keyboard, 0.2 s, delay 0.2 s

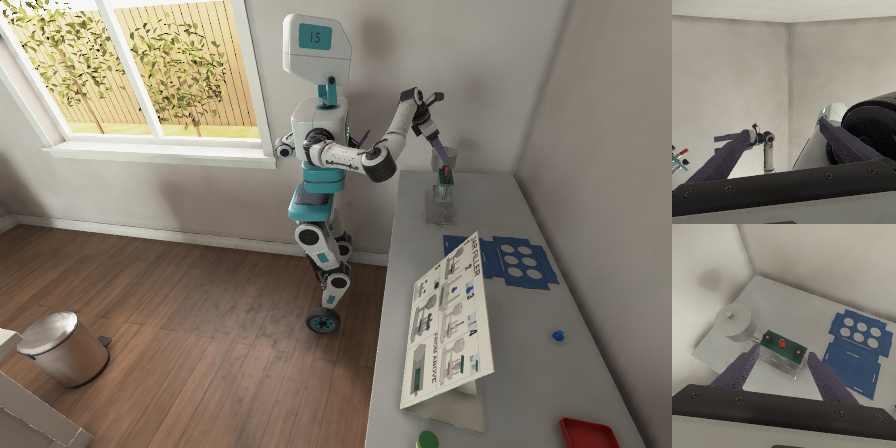R 372 498 1109, 53 82 20, 14 14 -98, 88. L 71 495 1466, 39 -77 -50, -76 -58 29, 128. Base. Camera 823, -3 60 80, 100 6 0

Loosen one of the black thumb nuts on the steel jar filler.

R> d5 f8 s3 i1 e6 j5 x44
